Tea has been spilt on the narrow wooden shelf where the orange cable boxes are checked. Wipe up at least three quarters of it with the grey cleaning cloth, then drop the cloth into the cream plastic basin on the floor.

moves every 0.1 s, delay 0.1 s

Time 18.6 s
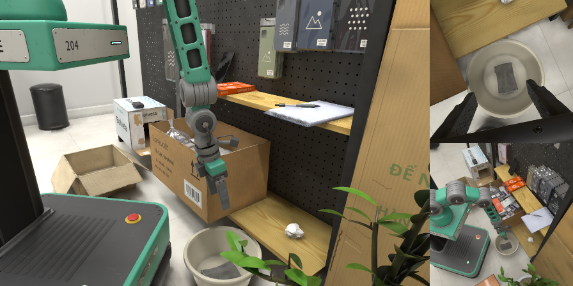C522 R501619434519598508541500409080e473462423

hold
hold
hold
hold
hold
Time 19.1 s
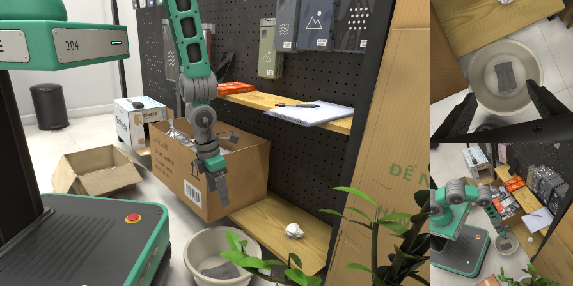C522 R501617434519598508541500409080e473459423

hold
hold
hold
hold
hold
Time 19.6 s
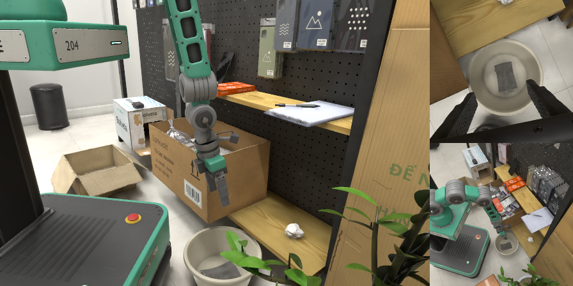C522 R501617434519598508541500409080e473459423

hold
hold
hold
hold
hold
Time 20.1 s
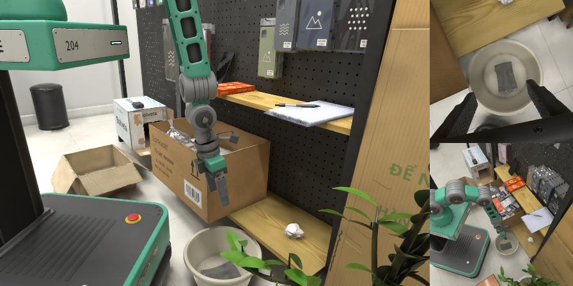C522 R501617434519598508541500409080e473459423

done
